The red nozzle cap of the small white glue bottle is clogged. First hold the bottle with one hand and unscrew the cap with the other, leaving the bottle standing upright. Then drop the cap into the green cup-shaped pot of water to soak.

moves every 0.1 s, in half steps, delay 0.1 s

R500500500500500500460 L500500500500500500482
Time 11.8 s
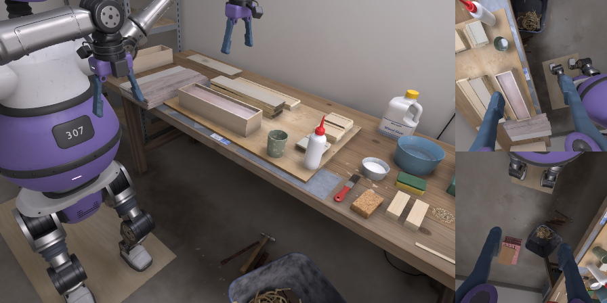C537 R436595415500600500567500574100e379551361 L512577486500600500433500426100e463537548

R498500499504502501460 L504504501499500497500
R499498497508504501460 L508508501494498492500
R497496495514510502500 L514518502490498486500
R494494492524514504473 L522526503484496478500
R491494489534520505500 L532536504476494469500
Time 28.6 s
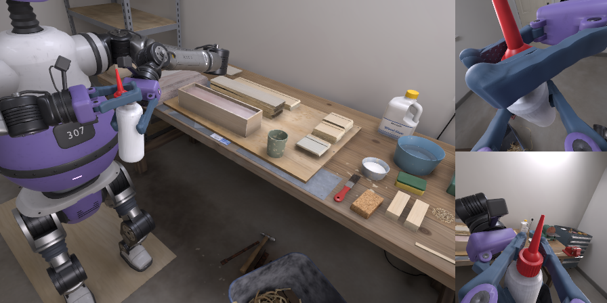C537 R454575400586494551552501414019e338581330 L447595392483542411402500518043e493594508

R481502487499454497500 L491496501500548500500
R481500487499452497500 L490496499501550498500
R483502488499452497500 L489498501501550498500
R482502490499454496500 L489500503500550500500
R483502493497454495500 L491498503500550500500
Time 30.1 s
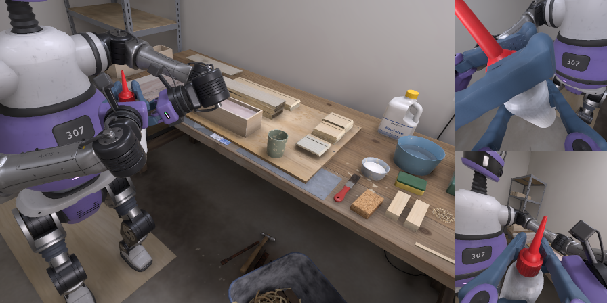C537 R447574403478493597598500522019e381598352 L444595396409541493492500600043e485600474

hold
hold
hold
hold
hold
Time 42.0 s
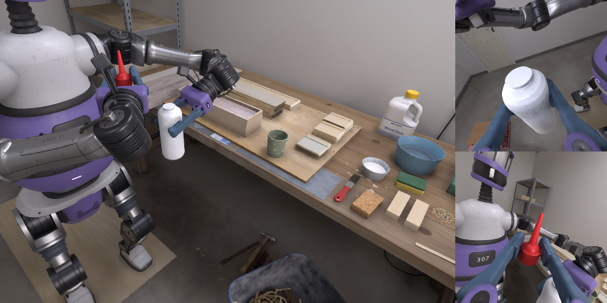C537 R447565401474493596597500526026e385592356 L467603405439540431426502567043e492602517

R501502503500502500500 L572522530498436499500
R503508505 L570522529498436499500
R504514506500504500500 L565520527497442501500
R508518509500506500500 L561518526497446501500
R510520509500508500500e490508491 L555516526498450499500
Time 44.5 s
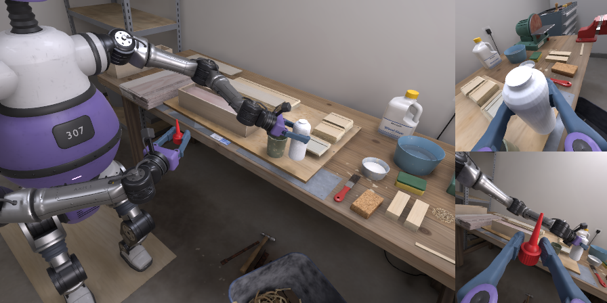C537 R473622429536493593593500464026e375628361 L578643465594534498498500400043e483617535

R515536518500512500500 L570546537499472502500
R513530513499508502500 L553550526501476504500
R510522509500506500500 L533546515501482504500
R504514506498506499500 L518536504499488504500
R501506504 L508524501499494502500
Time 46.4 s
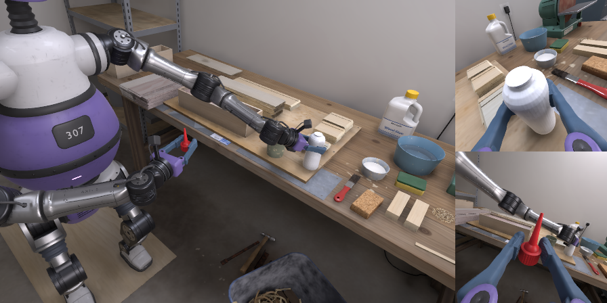C537 R477630433545493589589500455026e374634366 L595660473590537521522500403043e485623513

hold
hold
hold
hold
L496498499
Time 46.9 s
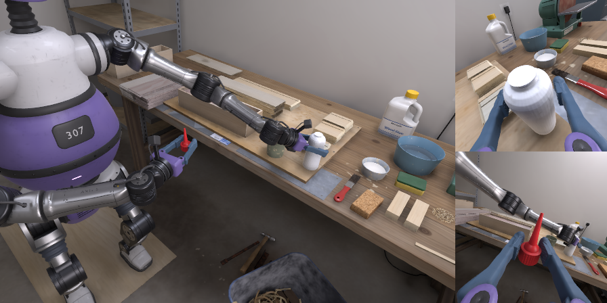C537 R477630433545493589589500455026e374634366 L595660473590537521522500403078e485623513

L490496499
L478488497501500498500
L460474493501500496500
L445456488
L435436485499500504500
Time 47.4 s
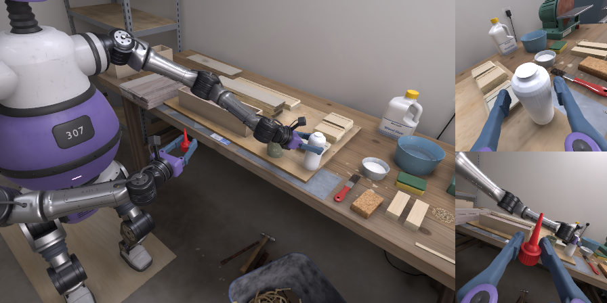C537 R477630433545493589589500455026e374634366 L588655472591536521522500402078e484623518

L430420483496498513500e506470540
L428414481494498523500e510462526
L422420475494500532500e511466510
L412434465493500535500
L400452459492500537500
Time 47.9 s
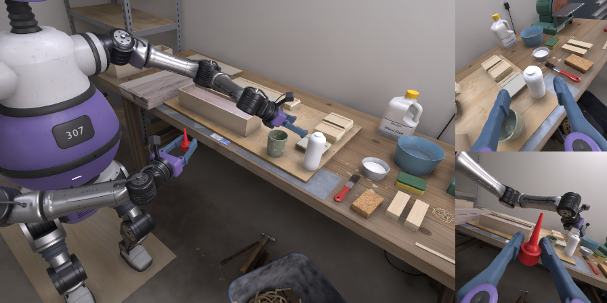C537 R477630433545493589589500455026e374634366 L567634466582553519522500402078e486616527

L390466452492498537500
L384472450492498537500
L380474448492500537500e509496452
L383474447490500537500e518462464
L388476449491500535500e526418483
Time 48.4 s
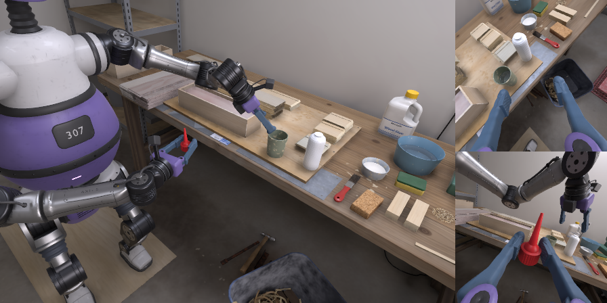C537 R477630433545493589589500455026e374634366 L535625453559579513522499402078e488615519

L393476455493498535500e525404489
L386474455492498537500e517416480
L379474450491500539500e511436468
L378472448491500539500e507448460
L380472448491500539500e505446459
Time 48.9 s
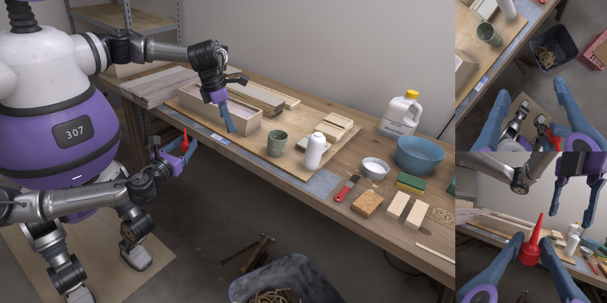C537 R477630433545493589589500455026e374634366 L503618440530595507522500402078e493594513

Re503502499 L386478450492500537500e500444466
L398488457493500534500e499448472
L423504466494500525500e497460482
L447522476494498517500e498478493
L471538486496498511500e500500500
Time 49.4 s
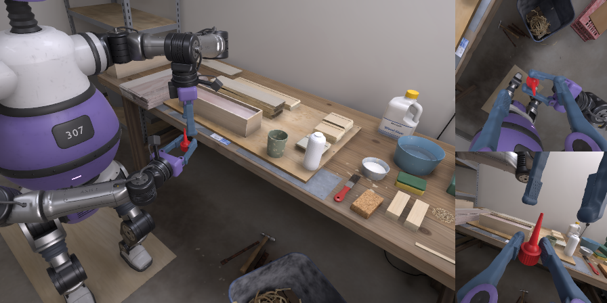C537 R477630433545493589589500455026e374634366 L477616429504600501522500402078e493580505

R500500500 L489542494e501514503
L498532499e501510504
L500520500e501508504
hold
L501502498
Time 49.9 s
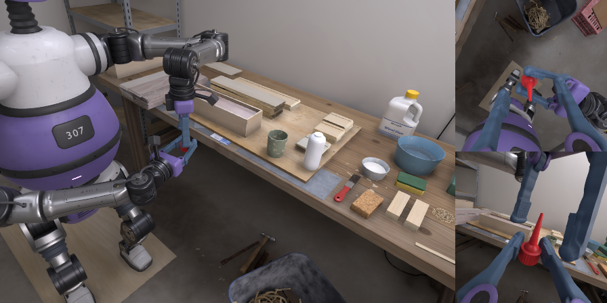C537 R477630433545493589589500455026e374634365 L474624428500600500523500403078e493582505

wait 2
L500500500500500500460
L500500500500500500460
L500500500500500500460
L500500500500500500460
L500500500500500500460
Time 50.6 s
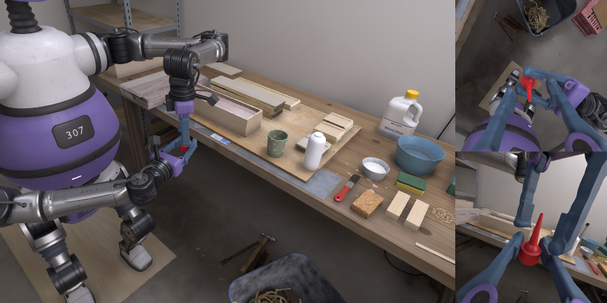C537 R477630433545493589589500455026e374634366 L475624428500600500523500403041e493582505

hold
hold
hold
R499502502500500500500
hold
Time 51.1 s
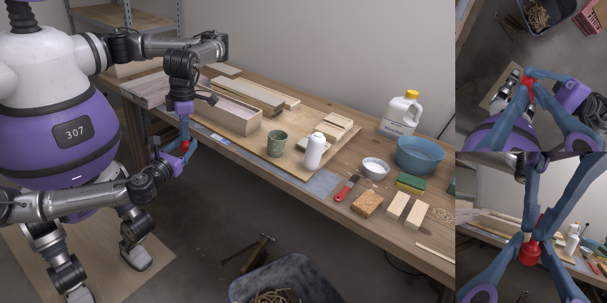C537 R477630433545493589589500455026e374634366 L474624428500600500523500403007e493582505

hold
hold
R497500501500500500534
hold
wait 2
L500498500
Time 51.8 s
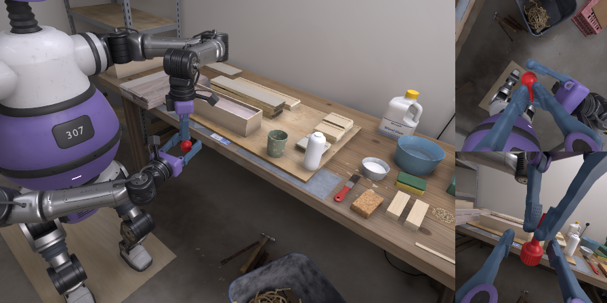C537 R477630433545493589589500455060e374634365 L475624428500600500523500403007e493582505

L500490500
L503482503
R497500495 L517478514
R494502487 L534480526
R490502478 L554490541
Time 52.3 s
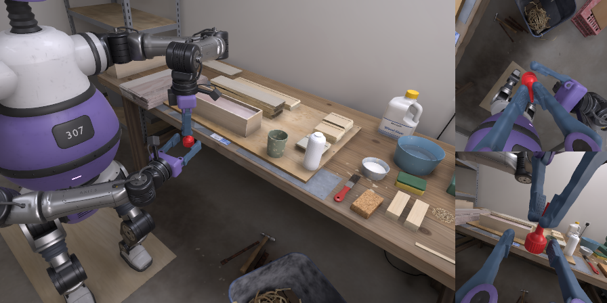C537 R477630432545493589589500455060e374634365 L477620430500600500523500403007e493581506

R485502468 L573502555
R479502460e477496474 L586516566
R476504457 L595526571
R479504460 L598528574
R483502467 L598528574e486504556
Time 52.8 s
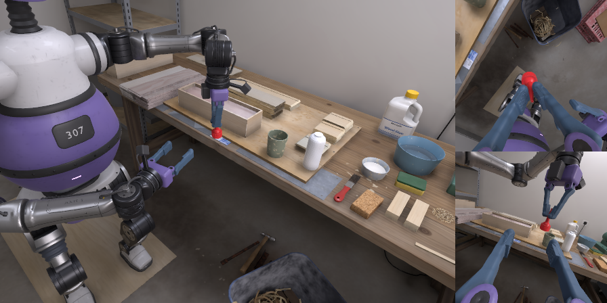C537 R471631422546493589589500454060e368634360 L500623447499600500523500403007e492584523

R489500475 L596528573
R494500485 L596526573
R498502493 L598528574
L599528572
L597528571
